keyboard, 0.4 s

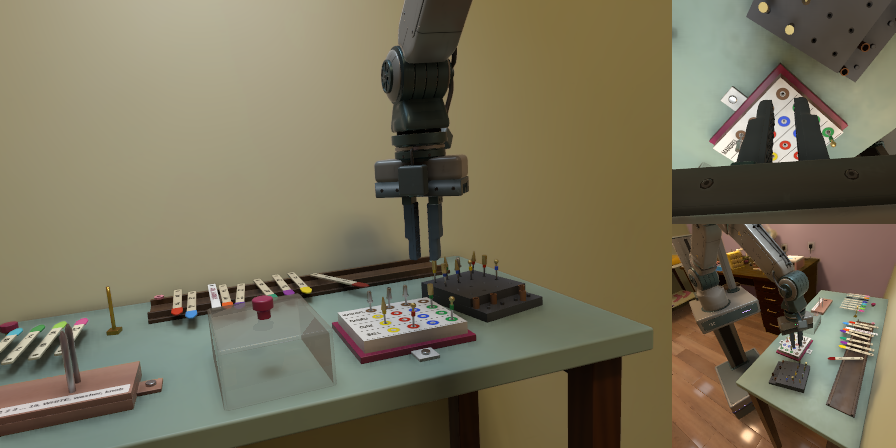R 106 142 622, 0 100 0, 90 0 -44, 16. Camera 232, -1 16 99, 100 8 0

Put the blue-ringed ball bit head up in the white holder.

> d75 w39 q6
